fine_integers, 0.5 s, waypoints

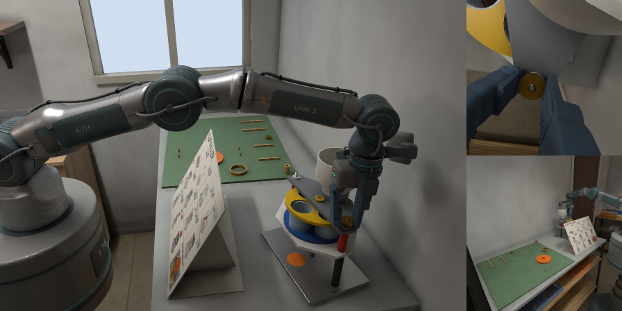R 773 -182 222, 0 1 -100, 99 -11 0, 28. Base. Camera 424 -747 733, 12 86 -49, 99 -15 -1
77263,-18222,22194,-23407,-20859,-85,2780,0,0,0

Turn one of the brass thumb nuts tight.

77280,-18485,22151,-25258,-18702,21,2356,22,-23,0
